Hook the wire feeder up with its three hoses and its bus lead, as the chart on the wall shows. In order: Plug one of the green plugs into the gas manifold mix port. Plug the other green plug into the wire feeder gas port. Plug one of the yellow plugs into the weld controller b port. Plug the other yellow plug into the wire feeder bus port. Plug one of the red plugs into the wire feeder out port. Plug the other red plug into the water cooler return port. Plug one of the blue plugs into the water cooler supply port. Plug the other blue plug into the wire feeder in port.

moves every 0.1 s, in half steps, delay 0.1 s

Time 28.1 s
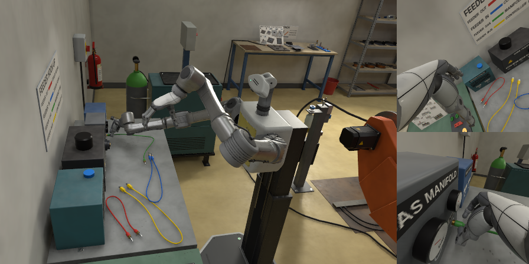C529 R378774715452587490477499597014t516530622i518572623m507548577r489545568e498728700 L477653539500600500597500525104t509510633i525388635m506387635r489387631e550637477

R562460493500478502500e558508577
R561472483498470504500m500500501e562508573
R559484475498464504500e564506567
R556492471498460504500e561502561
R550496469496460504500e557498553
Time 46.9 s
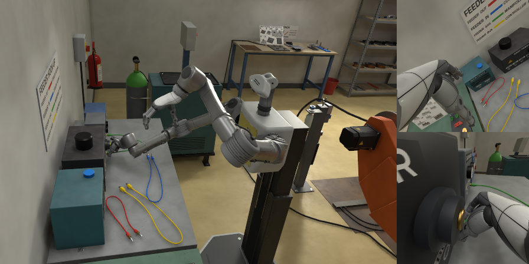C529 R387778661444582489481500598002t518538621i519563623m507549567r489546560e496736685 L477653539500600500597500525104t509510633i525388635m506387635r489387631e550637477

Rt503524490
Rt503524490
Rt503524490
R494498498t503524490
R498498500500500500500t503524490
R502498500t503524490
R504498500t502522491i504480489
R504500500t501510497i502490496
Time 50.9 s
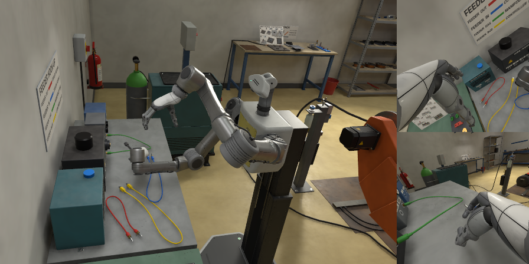C529 R430772649449573545562494579014t516529623i518572623m507547580r489543571e518757633 L477653538500600500597500525104t509510633i525388635m506387635r489387631e550637477

hold
hold
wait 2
R500498504
hold
hold
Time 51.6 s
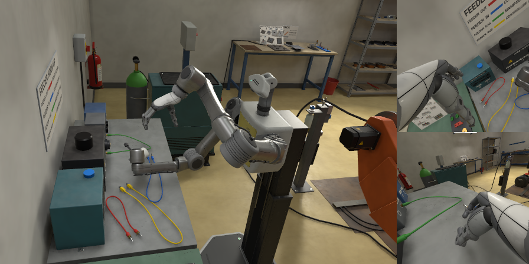C529 R430772650449573545562494578014t516529623i518572623m507547580r489543571e518757633 L477653538500600500597500525104t509510633i525388635m506387635r489387631e550637477

hold
B500502500
B500510500
B500523500
B500536500
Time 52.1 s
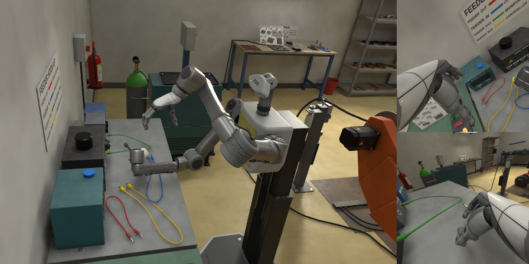C529 R430773647450574545562495578014t516529623i518572623m507547580r489543571e519757629 L477653536500600499597500525104t509510633i525388635m507387635r489387631e551637473

B500547500
B500555500
R504496498 B500562499
B500565499
B500566500
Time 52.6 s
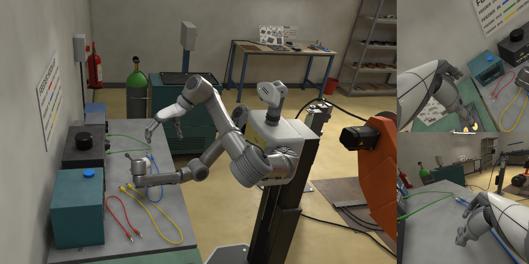C529 R437772622449573546562494578014t516529623i518572623m507547580r489543571e524757608 L484653510500600500597500525104t509510633i525388635m506387635r489387631e556637452

B500564500
B500559500
B500551500
B500541500
B500529500
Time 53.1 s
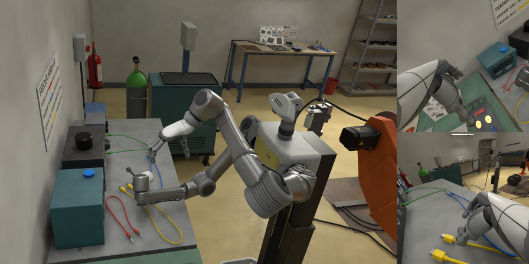C529 R445772592449573546562494578014t516529623i518572623m507547580r489543571e532757578 L492653480500600500597500525104t509510633i525388635m506387635r489387631e564637422

B500516500
hold
hold
hold
hold
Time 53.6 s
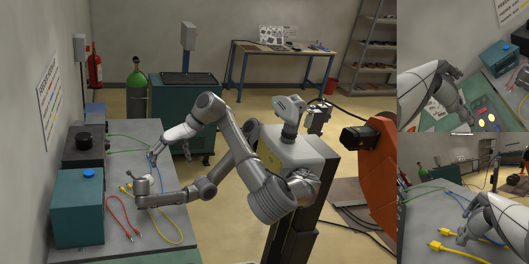C529 R446773588450573545562495578014t516529623i518572623m507547580r489543571e534757571 L493653477500600500597500525104t509510633i525388635m506387635r489387631e565637415

hold
hold
hold
hold
R487512517492500504500e487494511
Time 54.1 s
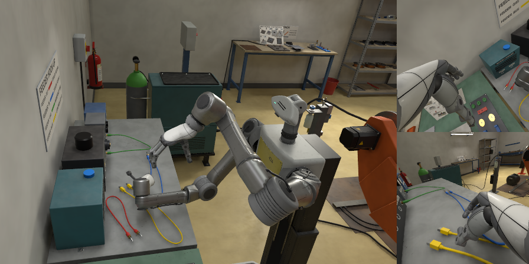C529 R446772587449573546562494578014t516529623i518572623m507547580r489543571e534757571 L493653476500600500597500525104t509510633i525388635m506387635r489387631e566637414

R469526528482502509500e479492525
R454540541475504511500e475488521
R448548547471504514500e475486515
R456550540477502511500
R468544530484500507500
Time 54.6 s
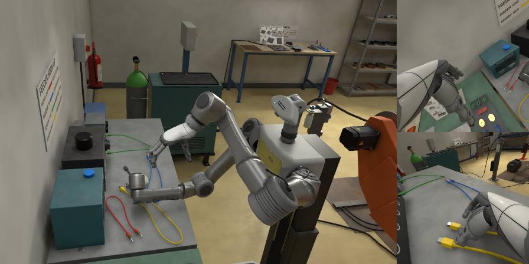C529 R434783596444576533564515575014t516529623i518572623m507547580r489543571e529754576 L493653476500600500597500525104t509510633i525388635m506387635r489387631e566637414

R483532517
R494522508
R500510504
hold
Ri500500501
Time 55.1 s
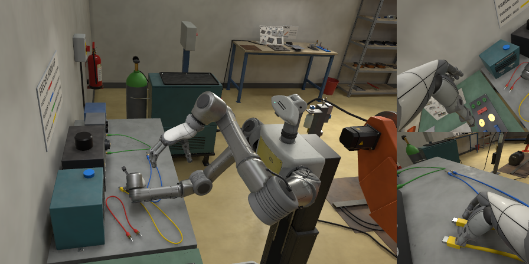C529 R432788598443576530564518575014t516529622i518572623m507547580r489543571e528754577 L493653476500600500597500525104t509510633i525388635m506387635r489387631e566637414

R502502502500500500500t500502500i500499501
Rt501505500i500496501
Ri500495500
Rt501506500i500495500
Rt501506500i501495500
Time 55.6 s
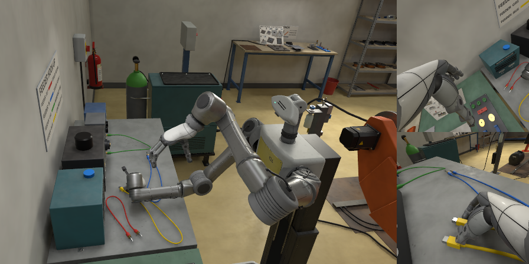C529 R432788598443576530564518575007t517534623i518567624m507547580r489543571e528754577 L493653476500600500597500525104t509510633i525388635m506387635r489387631e566637414

Rt501506500i501495500
Rt500502499i500499499
Rt501511496i501489495m500500499r500500499
Rt502521491i503481490m500500497r500500497
Rt503527488i505475486m500500496
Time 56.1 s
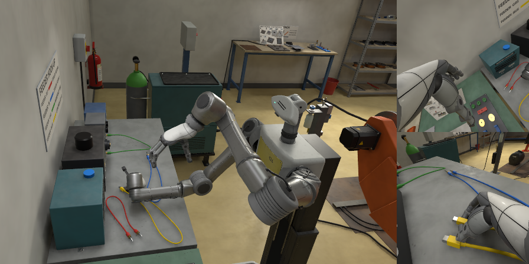C529 R432788598443576530564518575002t517537622i519564623m507547578r489543570e528754577 L493653476500600500597500525104t509510633i525388635m506387635r489387631e566637414

R502498502t503526488r500500497
R502480500t503525489m500500497r500500497
R502458500t502523490i504479488m500500497r500500497
R502442500t502518493i503484492m500500497r500501497
R502446502t501512496i501489496m500500497r500501497
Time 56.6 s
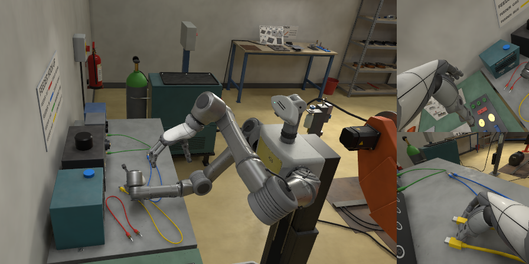C529 R432783598443576530564518575001t518538622i519564623m507547574r489543565e528754577 L493653476500600500597500525104t509510633i525388635m506387635r489387631e566637414

R502464502t501512496m500500497r500501497
Rt501512496i500488495m500500497r500501497
Rt501512495i502488494m500501497
Rt501512495r500501498
Rt501512495r500502499
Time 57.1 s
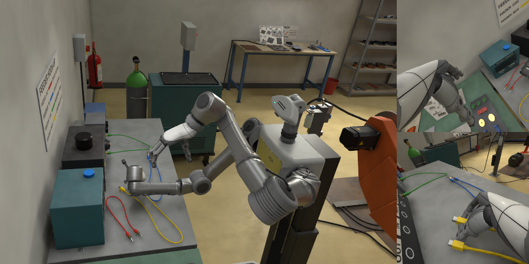C529 R432777598443576530564518575002t517538623i519564624m507547569r489545561e527753576 L493653476500600500597500525104t509510633i525388635m506387635r489387631e566637414

hold
hold
Rt501513496m500501499
Rt501513496
R502496502t501513496
R504486502t501513495
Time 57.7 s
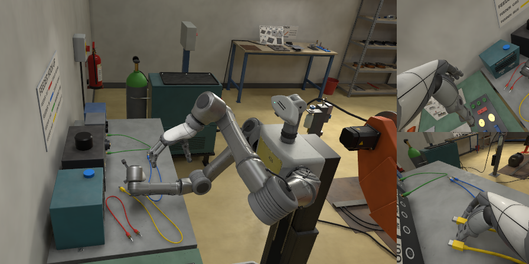C529 R432777598443576530564518575003t517537623i519564624m507549567r489547560e527753576 L493653476500600500597500525104t509510633i525388635m506387635r489387631e566637414

R506470502502500498500t501513495
R506444500502498496500t501513495
R508422500504498492500t501513495
R510404497506496492500t501514494i502487494
R512394497505496490500t502517493i503485492e471464478
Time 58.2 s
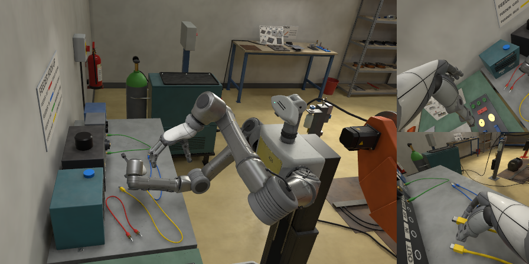C529 R433765598445578531563514576003t517537623i519564624m507549567r489547560e525751576 L493653476500600500597500525104t509510633i525388635m506387635r489387631e566637414

R512388499505498490500t502519492i504483491e473454453
R512388497505498490500t502521491i504480489e475446439
R512388495507498490500t502523490i502479488e475442441
R512388497507498490500t503525488i499477486e473438447
R510388499507498490500t503525488e471434453
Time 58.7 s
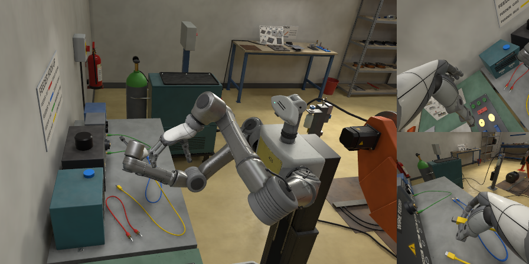C529 R436737597451581533562505579002t518538622i519564623m507549567r489547560e519740566 L493653476500600500597500525104t509510633i525388635m506387635r489387631e566637414

R510390499505496490500t503525488e472432459
R510388499506496492500t503525489e472430467
R510388499506496494500t503525489e472428471
R508388502506498494500t503525489e473426477
R506388504504498496500t503525489e471424484
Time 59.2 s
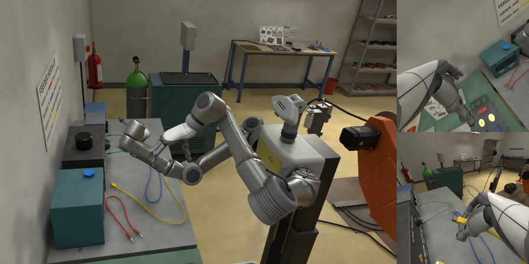C529 R438706596457583535559497581002t518538622i519563623m507549567r489547560e512720555 L493653476500600500597500525104t509510633i525388635m506387635r489387631e566637414

R504388504502496496500t502523490i504479488e473420485
R506388504502496496500t502518493i503484492r500500499e475418487
R506388504504496496500t501512496i502489495m500500499e477416491
R506388504504496496500t502513495i502488494e480414495
R506390504502496496500t501513495i502489495e484410495
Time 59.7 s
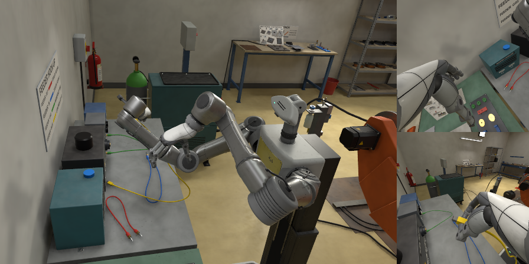C529 R439680597459584535556493582003t517538622i519564623m507549567r489547559e506704552 L493653476500600500597500525104t509510633i525388635m506387635r489387631e566637414

R508390504502496496500t501513495m500500501r500500501e486406497
R508398506t501513495e488412503
R506412504502498498500t501513496e494422502
R504436504502498498500t501513495e498442502
R504456504t501513495
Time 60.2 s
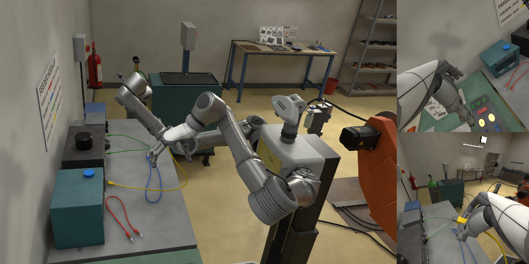C529 R440655597461585536554490584003t517537623i519564623m507549568r489547560e503681551 L493653476500600500597500525104t509510633i525388635m506387635r489387631e566637414

R502478504t501513495
R502492504t501513495
Rt501513495
Rt501513495
Rt501513495
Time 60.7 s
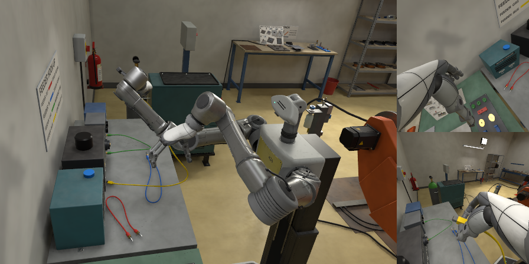C529 R440651597461585536553489584003t517537623i519564623m507549568r489547560e503676552 L493653476500600500597500525104t509510633i525388635m506387635r489387631e566636414

Rt501513495
Rt501513495
Rt501513495
Rt501513495
Rt501513495
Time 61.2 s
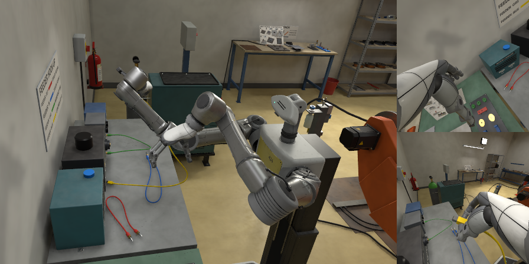C529 R440651597461585536553489584003t517537623i519564623m507549568r489547560e503676551 L493653476500600500597500525104t509510633i525388635m506387635r489387631e566636414

Rt501513495
Rt501513495
Rt501513495
Rt501513495
Rt501513495
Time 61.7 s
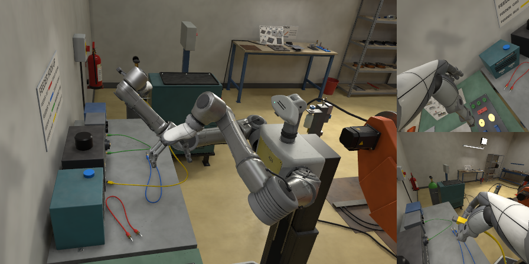C529 R440651597461585536553489584003t517537623i519564623m507549568r489547560e503676551 L493653476500600500597500525104t509510633i525388635m506387635r489387631e566636414

Rt501513495
Rt501513495
Rt501513495
Rt501513495
Rt501513495
Rt501513495
